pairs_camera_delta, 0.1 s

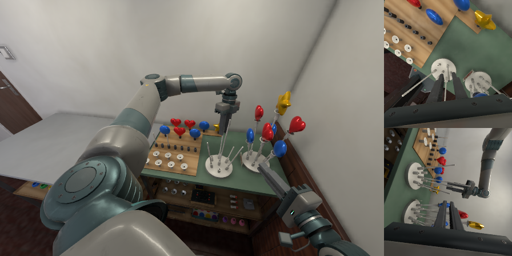R 263 149 476, -21 -51 84, -2 -85 -52, 9. L 171 21 694, -3 88 47, 82 -25 52, 26. Base. Head 46 38. Camera 651, 0 -79 -62

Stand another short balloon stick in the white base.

R: position x=+0 y=+0 z=+0 grip=+1 | L: position x=+0 y=-6 z=-4 rotation rx=+0.0 ry=+0.0 rz=+0.0 | base forward=+0 left=+0 turn_left=+0.0 | head pan=-0.1 tilt=+0.0
